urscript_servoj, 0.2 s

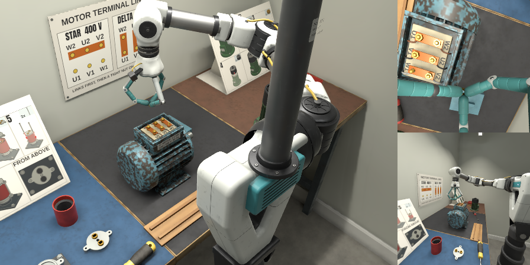R joints 94 40 -79 95 -89 101 -116, 531 -128 205, 1 0 -100, 98 -17 1, 4, tips 0 -9 166, 7 4 166, -7 4 167. Torso joints 332. Base. Camera -266 443 947, 54 -54 -65, -67 -74 5
servoj([1.6375, 0.7049, -1.3832, 1.6496, -1.5542, 1.7620, -2.0199])
rq_move(250)
set_thumb([0.000, -0.009, 0.166])
set_index([0.007, 0.004, 0.166])
set_middle([-0.007, 0.004, 0.167])
set_torso([0.332])
set_base([0.000, 0.000, 0.0000])

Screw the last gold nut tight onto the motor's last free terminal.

servoj([1.6449, 0.7660, -1.3510, 1.8532, -1.4952, 1.7990, -2.3336])
rq_move(255)
set_thumb([0.000, -0.003, 0.163])
set_index([0.000, 0.000, 0.162])
set_middle([0.001, 0.000, 0.162])
set_base([0.000, 0.000, 0.0001])
